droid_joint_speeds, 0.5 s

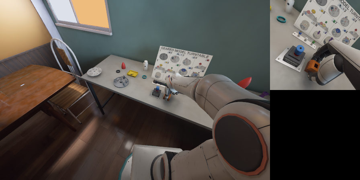R joints 3 -6 134 -44 25 47, 539 -56 34, 0 0 -100, 91 -42 0, 41, tips 22 35 177, 34 97 178, 9 97 178, -14 57 94, -30 56 84. Torso joints 369. Camera 20 163 635, 68 6 -73, 8 -100 0

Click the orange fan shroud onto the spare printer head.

[0.00, 0.00, 0.00, -0.01, 0.00, 0.01, 0.84, 0.004, 0.059, -0.018, -0.003, -0.028, -0.008, -0.003, -0.024, -0.010, 0.000, 0.000, -0.008, 0.001, 0.000, -0.008, 0.000]
